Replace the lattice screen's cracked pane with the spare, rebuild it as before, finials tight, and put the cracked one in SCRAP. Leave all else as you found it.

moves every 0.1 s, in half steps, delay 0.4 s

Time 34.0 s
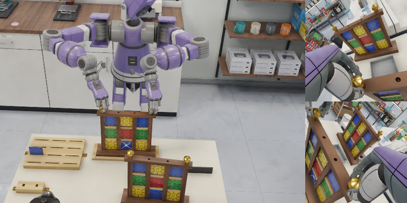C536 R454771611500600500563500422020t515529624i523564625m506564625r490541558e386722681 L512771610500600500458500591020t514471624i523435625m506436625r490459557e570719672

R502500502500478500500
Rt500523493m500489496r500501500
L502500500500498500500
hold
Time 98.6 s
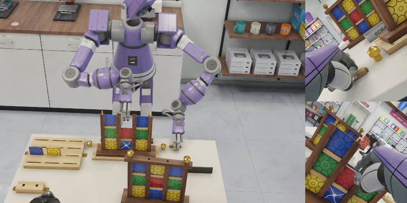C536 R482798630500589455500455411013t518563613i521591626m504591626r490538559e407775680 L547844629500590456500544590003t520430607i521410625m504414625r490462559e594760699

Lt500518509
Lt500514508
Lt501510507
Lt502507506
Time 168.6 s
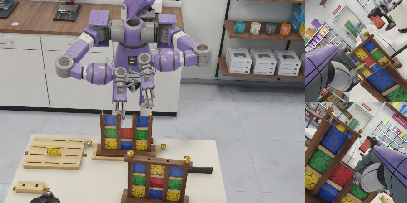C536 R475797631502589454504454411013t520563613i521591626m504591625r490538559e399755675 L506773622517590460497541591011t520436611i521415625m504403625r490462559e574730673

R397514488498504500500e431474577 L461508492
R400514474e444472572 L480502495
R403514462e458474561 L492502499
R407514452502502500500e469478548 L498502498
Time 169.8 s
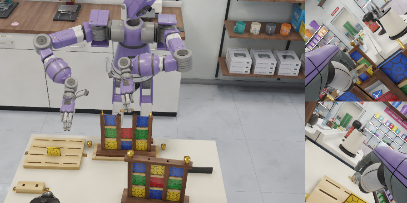C536 R409807615500589454500454411013t520563613i521591626m504591625r490538559e365744710 L483777618517590460497541591011t520436611i521415625m504403625r490462559e550733663

R490546493
R500524500
R502508502
hold
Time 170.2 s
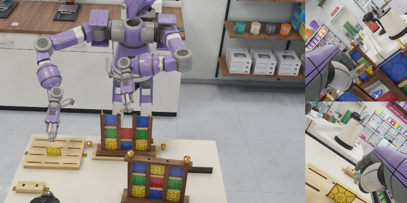C536 R394816605500590456500456410013t520563613i521591626m504591625r490538559e366746708 L483777618517590460497541591011t520436611i521415625m504403625r490462559e550733663

hold
R500512496 L502512500496500498500
R500524494 L502520500492502499500
R500530496 L502520498
R500530498e509514489 L502514494
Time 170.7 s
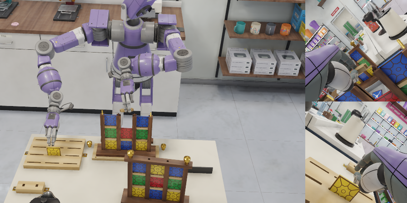C536 R393821605500590455500455410013t520563613i521591626m504591625r490538559e367750706 L483777618517590460497541591011t520436611i521415625m504403625r490462559e550733663

R498528498 L499510492
R500526498 L500508494
R500522498 L498508498
R500514496 L496506502
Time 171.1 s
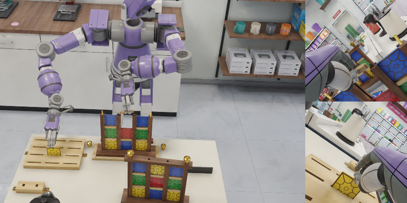C536 R393825604500590456500456410013t520563613i521591626m504591625r490538559e369753705 L484780618517588456499545589011t520436611i521415625m504403625r490462559e550735663

L496504502498500504500
L500506500499500508500
R500500500 L502508500501500510500
L502508502501500510500
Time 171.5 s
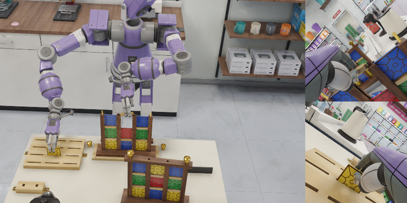C536 R393831603500590455500455410013t520563613i521591626m504591625r490538559e371756704 L484782616517588456498545589011t520436611i521415625m504403625r490462559e549736663

hold
L500502500
L500500498500500502500
hold
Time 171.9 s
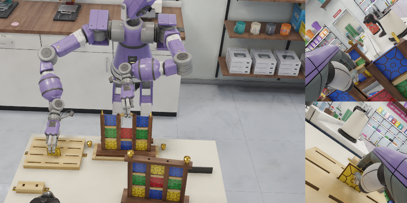C536 R393832603500590455500455410013t520563613i521591626m504591625r490538559e371757703 L483783617513589456496545589011t520436611i521415625m504403625r490462559e551738663

L500500500
Rt501503497i500495500m500494500
Ri501492500m500493500
Ri501492500m500493500
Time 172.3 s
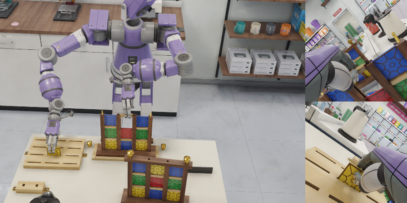C536 R393832603500590455500455410013t520563613i521591626m504591625r490538559e371757703 L483784617510589456495545589011t520436611i521415625m504403625r490462559e552739664

Ri500492500m500494500
Ri500493500m500494500
Ri500493500m500494500
Ri500492499
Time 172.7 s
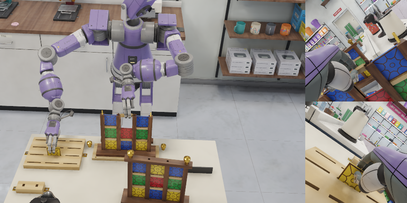C536 R393832603500590455500455410006t520565611i521586626m504586625r490538559e371757703 L483784617510589456495544589011t520436611i521415625m504403625r490462559e552739664

Rt500501500i499492499
Rt500503499i499492499m500497499
hold
Rt501505498m501496499
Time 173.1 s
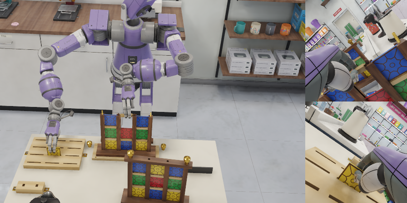C536 R393832603500590455500455410000t520566610i521578626m504579625r490538559e371757703 L483784617510589456495544589011t520436611i521415625m504403625r490462559e552739664

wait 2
R500488500 L500506500500500502500
R500472500 L502512500500500506500
R500446498 L502514500499500508500
R500426500 L502516500499500508500
R502408500 L502534500e502516502
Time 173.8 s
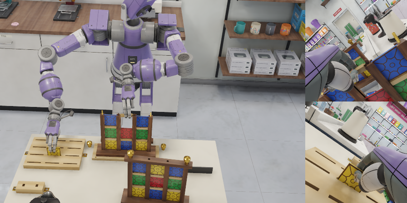C536 R393832603500589455500455411000t520566611i521577626m505577625r490538559e371757703 L483784617510589456495544589011t520436611i521415625m504403625r490462559e552739664

R504404502 L502550500500500502500e496522502
R518406503500500500500 L500558500e494530504
R537408508498500500500 L500558502e494530504
R553418513498500500500 L500542502
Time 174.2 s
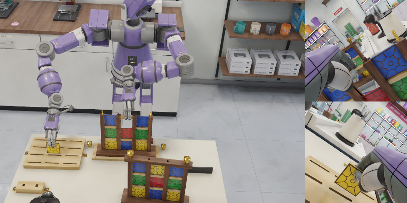C536 R393821603500589455500455411000t521566612i521577626m505577625r490538559e368750705 L483787617506590456492545589011t520436611i521415625m504403625r490462559e553742664

R563426514496500500500 L500522500
R567428516496500498500e502476494 L500510500
R569428516496500498500e505474488
R569430514496500500500
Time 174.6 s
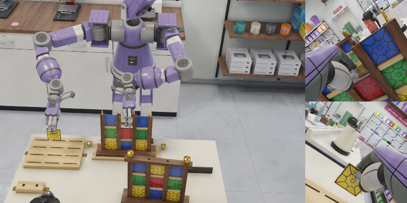C536 R398800604500589455500455411000t521566612i521577626m505577625r490538559e365739709 L483799617505590456492544589011t520436611i521415625m504403625r490462559e552747665

R565434514
R549450511498500500500 L500500500
R533464508
R516484503
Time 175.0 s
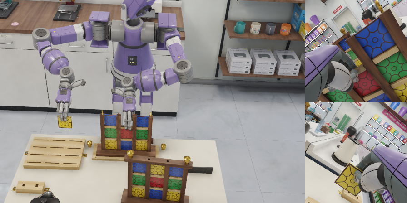C536 R412783607500588452499452412000t521566612i521577626m505577625r490538559e365734708 L483802617505590456492545589011t520435611i521415625m504403625r490462559e552749665

hold
hold
R500500500
Lt499504503i500492500
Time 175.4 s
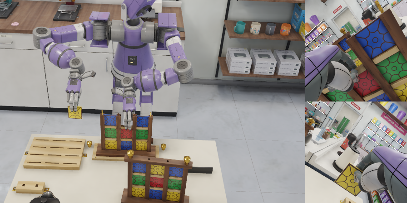C536 R423772610500587450499450413000t521566612i521577626m505577625r490538559e367731704 L483802617505590456492544589011t520435611i521415625m504403625r490462559e552749665

Lt498507505i500489500
Lt497510507i499486499
Lt499504503i500490499
Lt501497498i500497500
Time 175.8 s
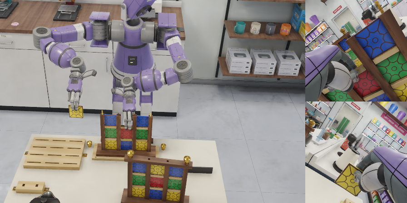C536 R424771610500587450499450413000t521566612i521577626m505577625r490538559e367730704 L483802617505590456492544589012t520436611i521415625m504403625r490462559e552749665

Lt502494496i501502501
hold
Lt501497498
hold
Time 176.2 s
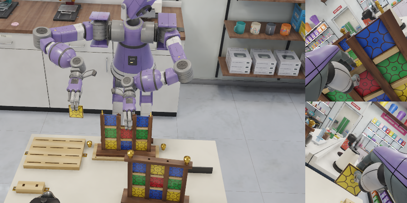C536 R424771610500587450499450413000t521566612i521577626m505577625r490538559e367730704 L483802617505590456492544589027t518443617i520400625m504403625r490462559e552749665

hold
R518490501500500502500 L500496502
R538480502502500504500 L500490504
R564468500506500508500e533470450 L500480504
R584460501509500509500e550460433 L500476506
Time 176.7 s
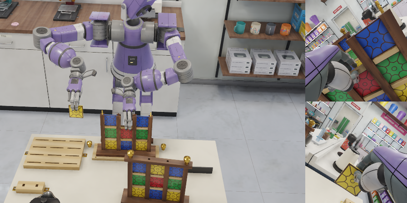C536 R424771610500587450499450413000t521566612i521577626m505577625r490538559e367730704 L483802617505590456492544589019t520437613i521403626m504403625r490462559e552749665

R592462504507500510500e560460430 L501482516
R597472508506500508500e568466432 L502490532
R595482510504500506500e568474438 L505492552
R591496514502500504500e569484444 L514496563
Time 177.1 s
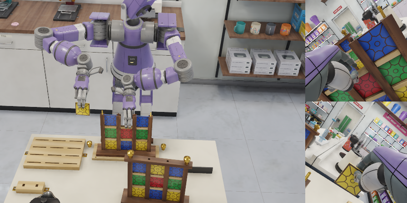C536 R434766610496588453501453412000t521566612i521577626m505577625r490538559e371727697 L483799618505589456492545589019t520437613i521403626m504403625r490462559e552748665

R591510516e575494445 L541500552500502500500
R591512516e575498451 L568498526498504500500
R589514518e577500457 L589502508498504500500
R583516517e574502463 L598504502498504500500
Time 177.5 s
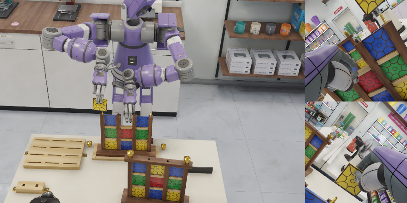C536 R455761612492590457504457410000t521566612i521577626m505577625r490538559e385720683 L484796626505590456492544589019t520437613i521403626m504403625r490462559e553747665

R565512514 L600502500498504500500
R541508509 L598502500498504500500e597480570
R520504505 L598502500496506500500e591476580
R508502501 L600502500496506500500e584480591
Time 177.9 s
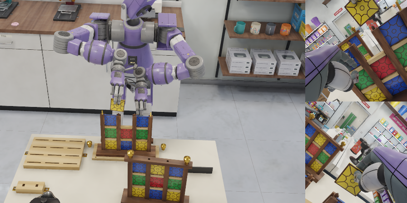C536 R475764615491590457504457410000t521566612i521577626m505577625r490538559e401719672 L500796631503589454494546589019t520437613i521403626m504403625r490462559e567746670

L598502498496504500500e574484594
L590502498498504500500e560488590
R500500500 L570502500e541492572
L548500499498502500500e523494549
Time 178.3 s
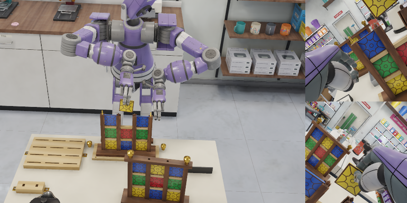C536 R483765617491590457504457410000t521566612i521577626m505577625r490538559e411720667 L522797631501588452498548588019t520437613i521403626m504403625r490462559e589741686

L524500498
L508500499
hold
hold
